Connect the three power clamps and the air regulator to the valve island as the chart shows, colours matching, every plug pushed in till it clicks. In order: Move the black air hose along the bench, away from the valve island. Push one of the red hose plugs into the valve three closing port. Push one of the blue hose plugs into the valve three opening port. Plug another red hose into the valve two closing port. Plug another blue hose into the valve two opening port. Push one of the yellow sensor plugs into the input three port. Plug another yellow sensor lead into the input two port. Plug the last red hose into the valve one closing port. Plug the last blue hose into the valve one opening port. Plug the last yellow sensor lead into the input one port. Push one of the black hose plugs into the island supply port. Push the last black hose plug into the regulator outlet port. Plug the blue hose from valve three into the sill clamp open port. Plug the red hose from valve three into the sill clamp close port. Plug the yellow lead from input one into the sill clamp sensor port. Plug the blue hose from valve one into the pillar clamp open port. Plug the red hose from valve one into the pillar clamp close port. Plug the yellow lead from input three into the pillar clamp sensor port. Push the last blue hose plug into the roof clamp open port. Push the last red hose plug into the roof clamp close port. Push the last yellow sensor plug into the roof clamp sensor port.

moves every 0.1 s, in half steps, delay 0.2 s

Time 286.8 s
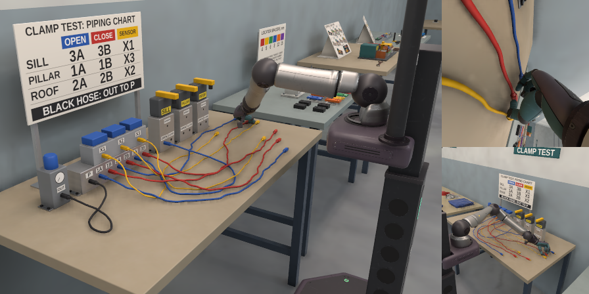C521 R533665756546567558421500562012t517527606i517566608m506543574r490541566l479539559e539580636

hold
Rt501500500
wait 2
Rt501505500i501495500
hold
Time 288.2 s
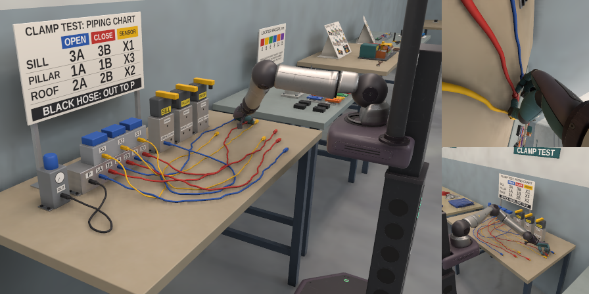C521 R532665756545567559421499562007t517530606i518560608m506543574r490541566l479539559e539581636

Rt503520489m500500497r500500497l501501497
Ri503483489m500500497r500500497l501500498
Ri504482489m500500497l500500498
Rm500500497r500500497l500500498
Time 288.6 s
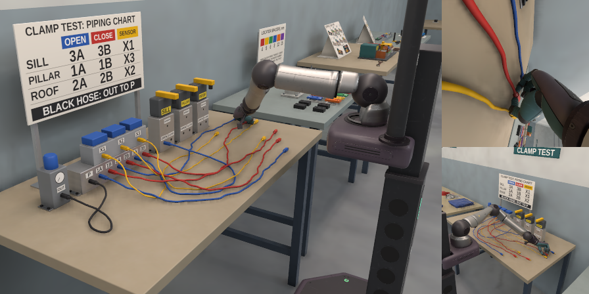C521 R532665756545567559421499562003t517534606i518559607m506544571r490541563l479539556e539581636

Rt503519489m500500497l500500498
hold
R504504500m500500497r500501498l500501498
R504496500
R504484500501500497500t503518490i504483490m500501498r500501498
R503460496503498496500m500501498l500501499
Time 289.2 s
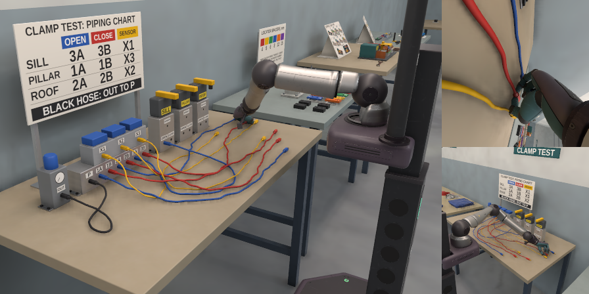C521 R532665755545567559421500562002t517534606i518559607m506544566r490540559l479540553e539581636

R498438492505492497500t502516491i503484491r499501499
R491434480508480498500t501512493i502488494m500501498r499501499l500501499
R482444469508468498500t501508495i502492496e490494446
R478460460508460498500r500501499
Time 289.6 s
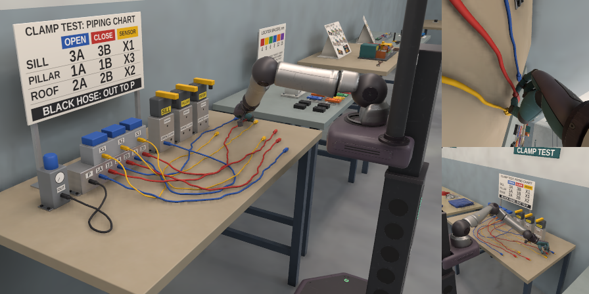C521 R532661755546566560421500561003t518534607i518558608m507545563r490542557l478541551e539577635

R475472455508454498500m500500501
R474480453508452498500i501492496
R474482453510452497500
R475482455510452497500t500508496
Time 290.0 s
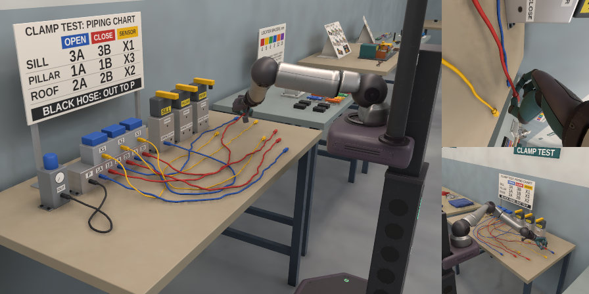C521 R529653751536563569411499546003t518533607i519558608m506545562r490543556l478542551e538578625

R475482455511452499500t500510495i501491495
R475482455509450500500
R474484453509450500500t501511494i502490494e498534480
R475484455508450498500t501513493i502488493
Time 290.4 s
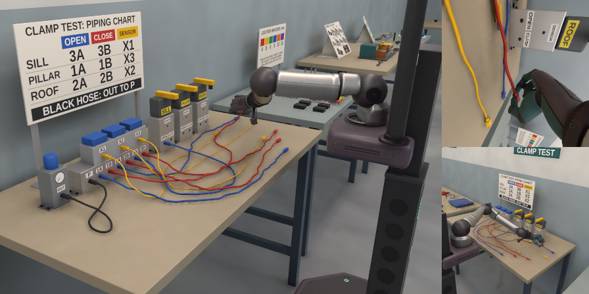C521 R523650743514558581402499517003t518533607i518558608m506545563r490543556l478542551e537584617

R474484453508450498500t502514492i503487492
R474484453508452498500t502516491i503485491
R471486448508452498500t502518490i504484490
R458492434505452497500e500514484
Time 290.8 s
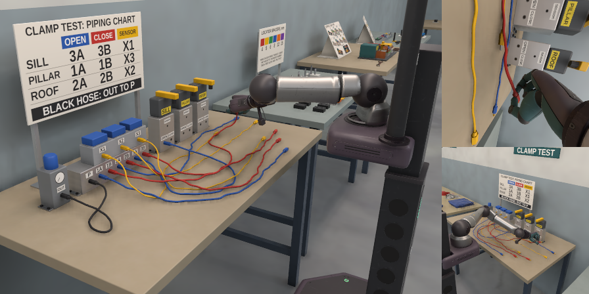C521 R517647735491554584401500489003t518533607i518558608m506545563r490543556l478542551e536589615

R447498417500452496500e501510477
R436506403494454494500t501516491i503486491e501504461
R429508393492458493500t500511494i502490494m500500499e502496455
R425512391489460492500t500508496i502492496e503492452
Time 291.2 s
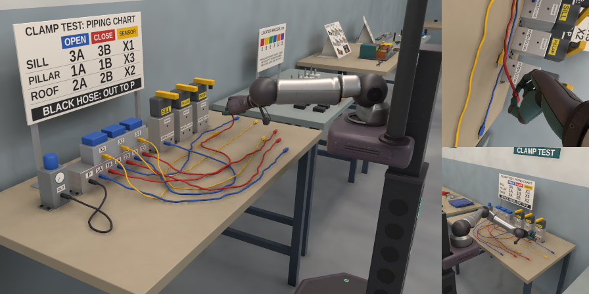C521 R511645726472551581406502466003t518533607i518558608m506545563r490543556l478542551e537591612

R424514389489462492500e504492454
R424514389489462492500e505492456
R424514389489462492500m500500501e505494460
R424512389489462492500e506500462
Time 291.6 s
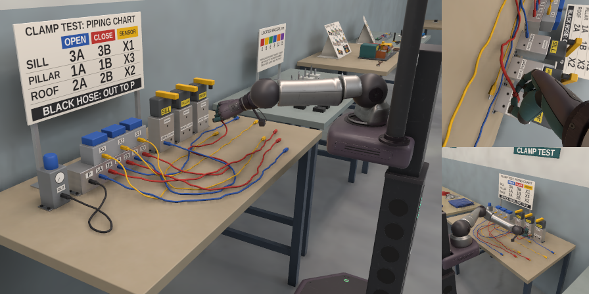C521 R497648706454556569418504442003t518533607i519558608m506545562r490543556l478542551e537590605

R422514390489462492500
R423516394489464492500
R422518401491466491500
R421524416492472493500
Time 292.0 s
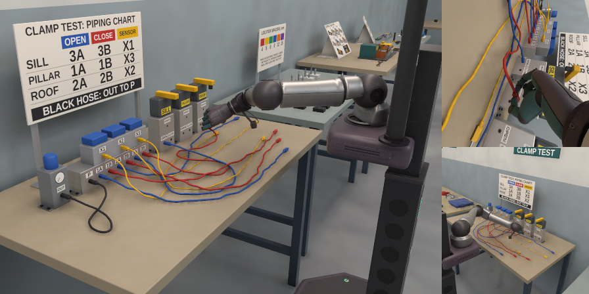C521 R484650687444562554433504426003t518533607i519558608m506545563r490543556l478542551e538590598

R423528431494478494500e500516500
R429530450494484494500e500522504
R439528465495490496500t501509495
R456520479496494497500t501511494i501490494
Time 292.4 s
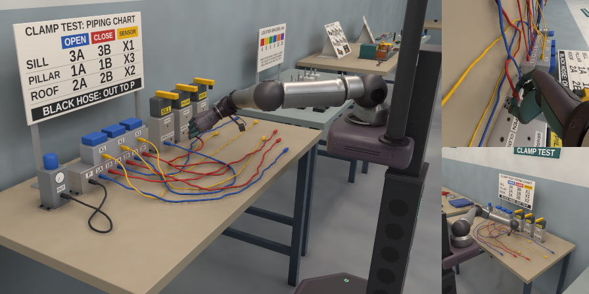C521 R472654674439567542445503416003t518533607i519558608m506545563r490543556l478542551e539590596

R470514487497496499500t501513493i501488493
Rt501512494i501489494
Rt501508496i502492496
R500498500t500508496
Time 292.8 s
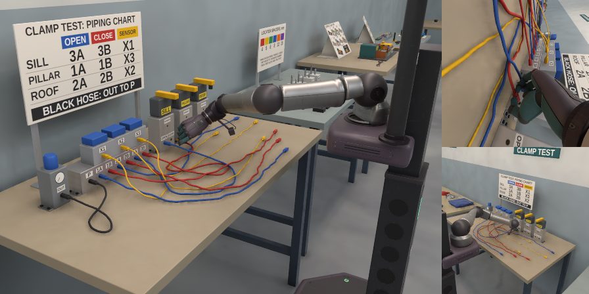C521 R461659667438570537450502413003t518533607i518558608m506545563r490543556l478542551e538593597

hold
hold
R503498501
hold
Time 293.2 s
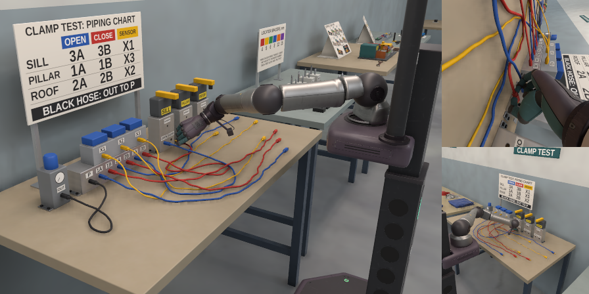C521 R460659667438570536451502413003t518533607i519558608m506545563r490543556l478542551e538593598

hold
hold
hold
hold
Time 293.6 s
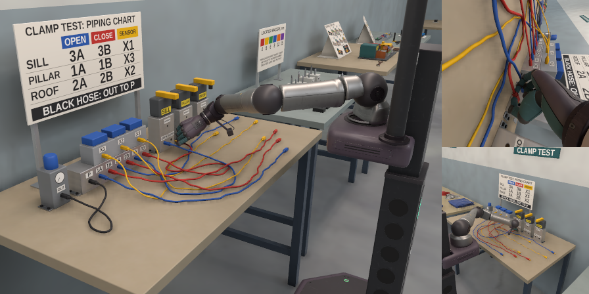C521 R460659667438570536451502413003t518533607i519558608m506545563r490543556l478542551e538593598

R504498503
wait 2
R501496502499498498500
R499496503498498497500
R496492505497498495500
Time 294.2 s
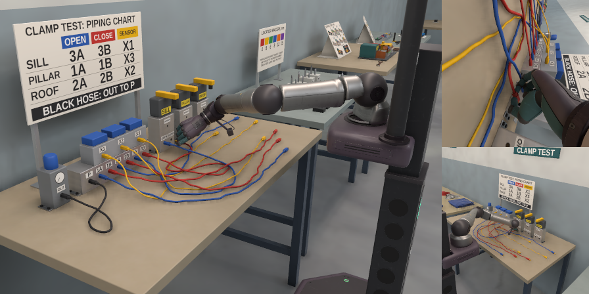C521 R460659667438570536451502413003t518533607i519558608m506545563r490543556l478542551e538593598

R494492506496498493500
R490492508496498493500
R486494508
R487496510
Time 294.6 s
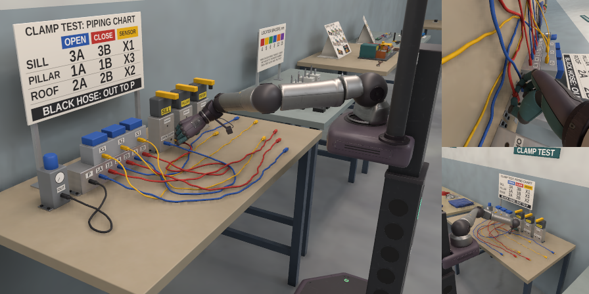C521 R459659668440572535452502412003t518533607i519558608m506545563r490543556l478542551e538593600

R487498510
R490498508
R492498507
R494498506
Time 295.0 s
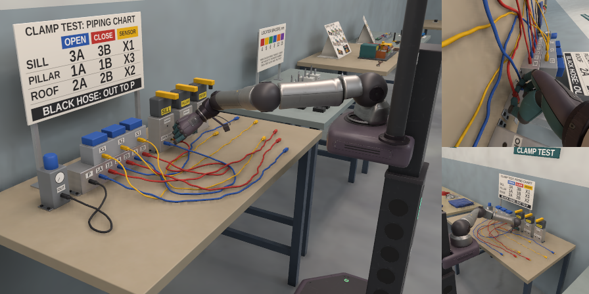C521 R457658669441573534452502412003t518533607i519558608m506545563r490543556l478542551e537592603

R496498505
R496498505t500511495i501490495
Rt501512494i502489494
Rt501514493i502487493
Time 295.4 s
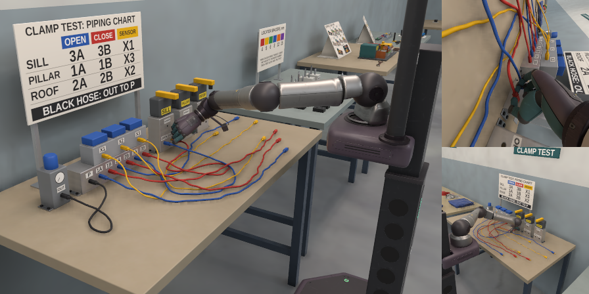C521 R456658669441573534452502412003t518533607i519558608m506545563r490543556l478542551e537593604

Rt501516492i502486492
Rt501517490i500485490
Rt501518490i501484490
hold
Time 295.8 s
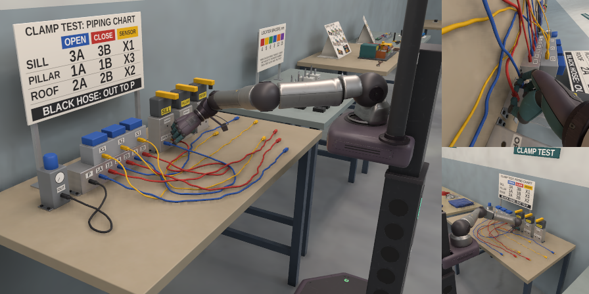C521 R455658670441573534452502412003t518534607i520558608m506545563r490543556l478542551e537593605

hold
hold
hold
R500496504498500501500t501520487i503481487
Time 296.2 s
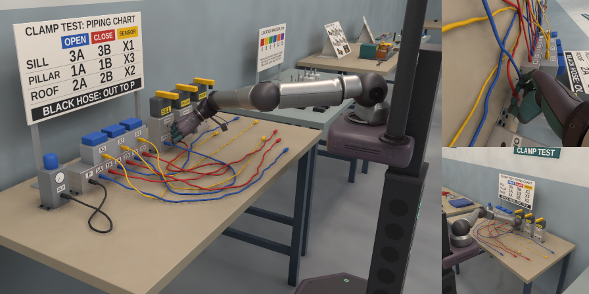C521 R455658670441573534452502412003t519534607i519558608m506545563r490543556l478542551e537593605

R498496508t502523485i504479485
R494494510496500505500t502524484i504478484
R493494513495500507500
R492494514492500511500
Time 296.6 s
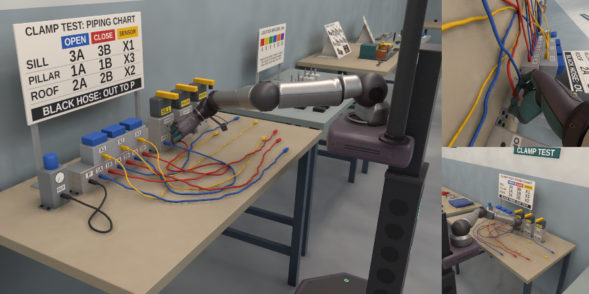C521 R455658670441573533453501412003t518534607i519558608m506545563r490543556l478542551e537593605

R491494517491502512500
R491494517490502515500
R491494517490502515500
R492496518490502515500
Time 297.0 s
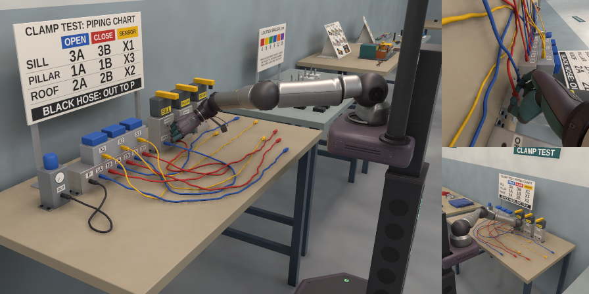C521 R454658670437572530453495412003t520534606i519558608m506545563r490543556l478542551e537593608

R492496518490502515500
R492498518489502513500
R491500517491502512500
R492500518
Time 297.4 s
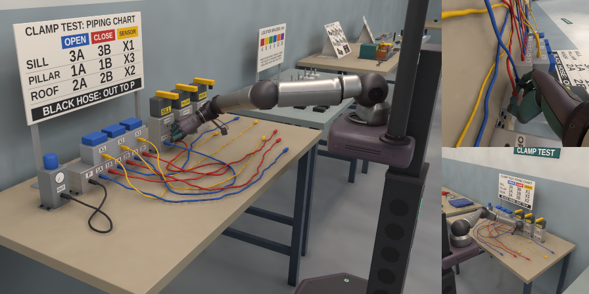C521 R453658670432568525454486412003t521534606i519559608m506545563r490543556l478542551e537593611

R496498518
R501498518
R500498521
hold
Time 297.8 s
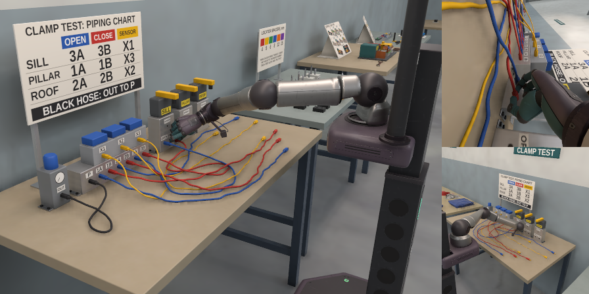C521 R453658671429566523454481413002t521535606i519559608m506545563r490543556l478542551e537593613

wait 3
R499498519500504500500
hold
hold
R501498513500502500500t500512493i502487493
R501498511t501500500i500499500
R501498506500500500500t500497500i500502500e500508500
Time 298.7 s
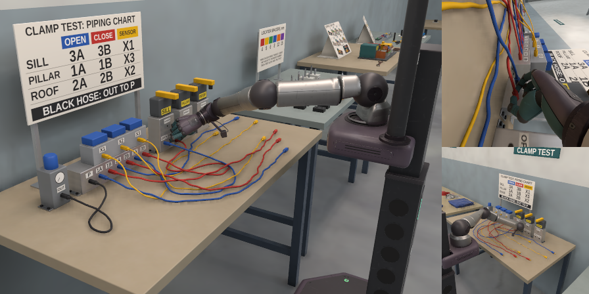C521 R453658671429566523455481413002t521536606i519560608m506545563r490543556l478542551e537593614

R503498501t500494502i500503500
R505498497500498500500t498493501i499504499m500499503r500499502l500499501
Rt498496500m500499506r500498506l501498506
R505490497t497498500i499502499r500499504l500499504
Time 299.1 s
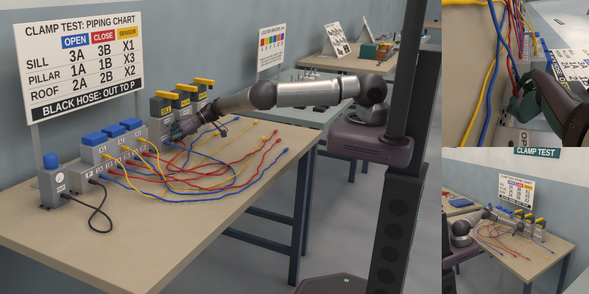C521 R453658672429566523454481413006t521533606i519564609m506545563r490543556l478542551e537594614

R508482498t498499500i500500499m500500506r500497504l501498504
R513466499i500499500m500500505r500499505l501499504
R517452502m500499505l501499504
R521446504r500501503
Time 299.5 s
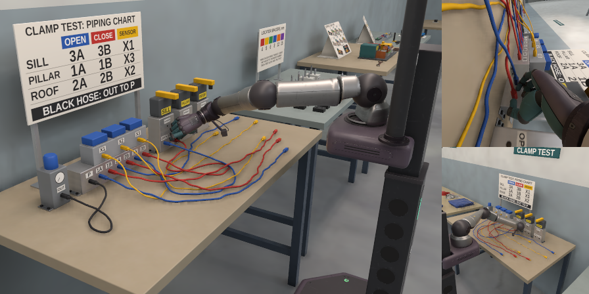C521 R453657672428566523455481413011t518529607i518566608m506544570r490540561l478539556e537594613

R520446503r500500502
R517458502r500500501
R512470500
R507482501
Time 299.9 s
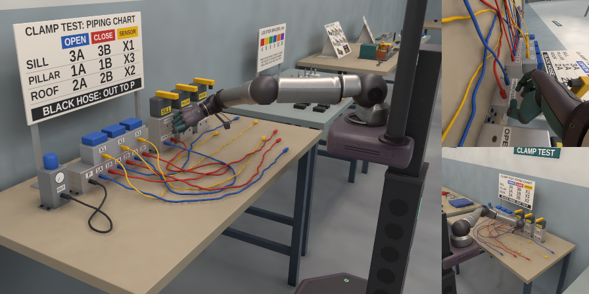C521 R456648672428566523455481413011t518529607i518565608m506543574r490540566l479539559e537589611

hold
hold
hold
hold
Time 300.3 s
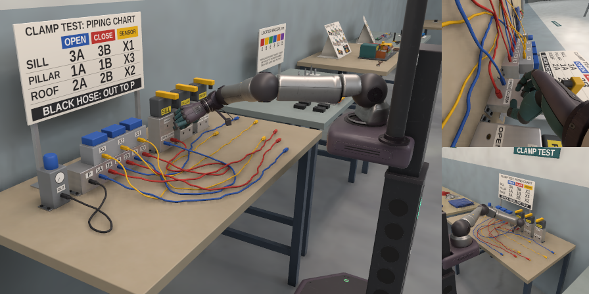C521 R457646672429566522455481413011t518529607i518565608m506543574r490540566l479539559e537586610

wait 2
R511496496t499499500i499501500
R523494492
R543490483500502500500i500501500
R559486479500506500500e506484453
R567484485501518497500e509484438
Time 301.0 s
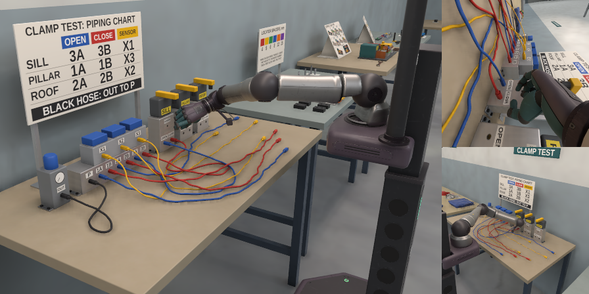C521 R459645671428566523455481413012t517528607i517566608m506543574r490540566l479539559e537586609

R566486500502530495500
R554488518502540495500
R541494532503546494500
R531498540503548494500
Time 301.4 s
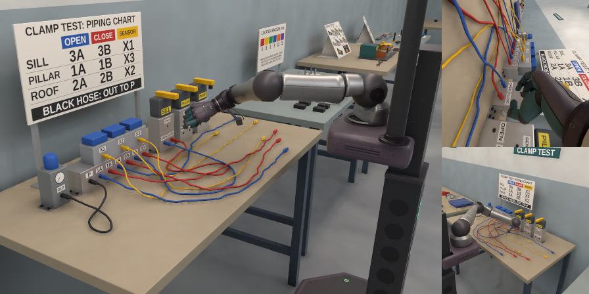C521 R469643669432567531446482418012t517528607i517566608m506543574r490540566l479539559e538583600

R526498543503548494500
R526498543503548494500
R526498543503548494500e512494464
R526498543503548494500e512496464
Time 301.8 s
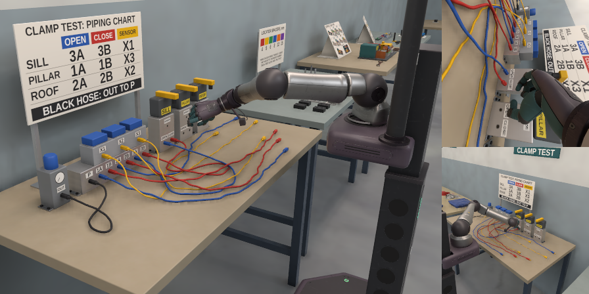C521 R474643675443568546428485433012t517528607i517566608m506543574r490540566l479539559e540579592

R524498544503550494500e512494468
R523498542503550494500e511492471
R524500544503550494500e510490476
R523498542503548494500e508488482
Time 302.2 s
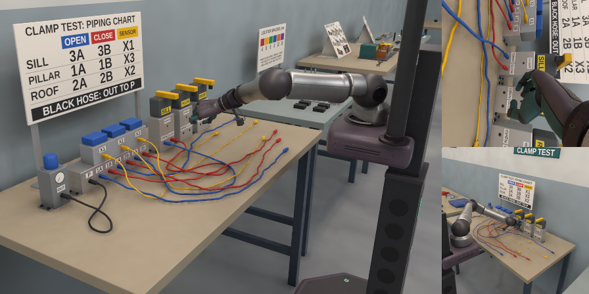C521 R479643684463570562410490458012t517528607i517566608m506543574r490540566l479539559e542578587

R523498542503548494500
R525498541503548494500
R526498543503548494500
R523498542503548494500
